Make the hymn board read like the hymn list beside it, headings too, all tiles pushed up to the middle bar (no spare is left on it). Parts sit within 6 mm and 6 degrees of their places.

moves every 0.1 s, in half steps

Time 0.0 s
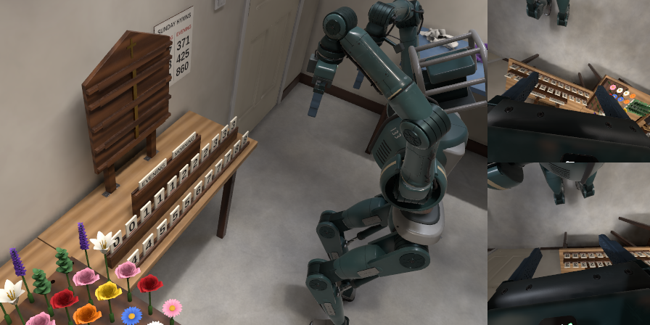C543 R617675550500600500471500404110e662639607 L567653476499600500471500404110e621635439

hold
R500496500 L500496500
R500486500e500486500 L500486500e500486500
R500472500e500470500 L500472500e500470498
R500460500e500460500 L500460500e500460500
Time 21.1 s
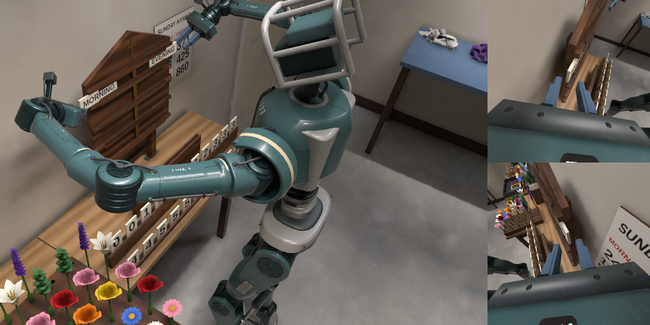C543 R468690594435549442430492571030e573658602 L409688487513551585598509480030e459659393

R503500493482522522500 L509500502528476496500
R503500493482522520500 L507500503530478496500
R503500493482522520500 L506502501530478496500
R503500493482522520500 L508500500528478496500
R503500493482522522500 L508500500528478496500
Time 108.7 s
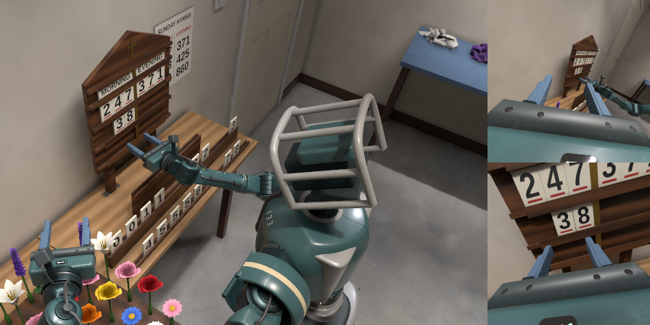C543 R445736511419501558558499581062e556758499 L432685388476504597597502524062e503701290

R561568452500492502500
R559568453502492500500
R559568453500490500500
R559568453500490500500
R557570453500492500500
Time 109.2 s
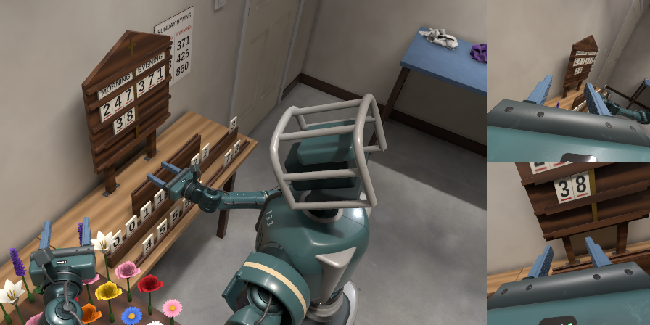C543 R461754498414500551551499586062e576768496 L432685388476504597597502524062e503701290

R554574456500494500500
R543582462500494500500
R531586471
R517578482500498500500
R506562489
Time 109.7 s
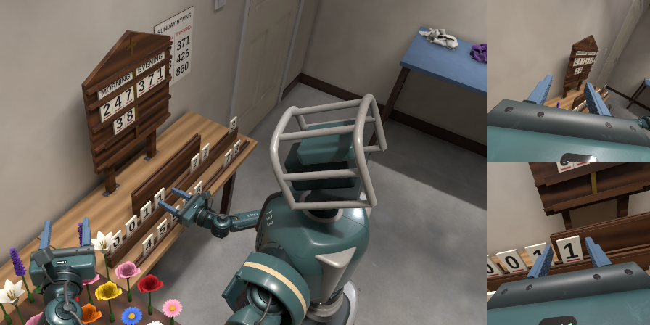C543 R470775490412500548548499588062e588772491 L432685388476504597597502524062e503701290

R501536494
hold
hold
hold
R482500512
R468502521
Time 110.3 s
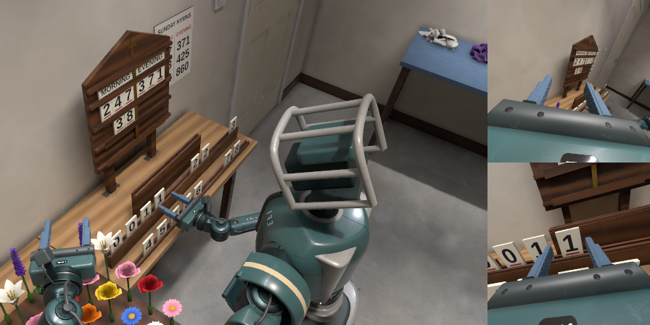C543 R469778491412500548548499588062e587772490 L432685388476504597597502524062e503701290

R469502519
R480500510
R489498506
hold
hold
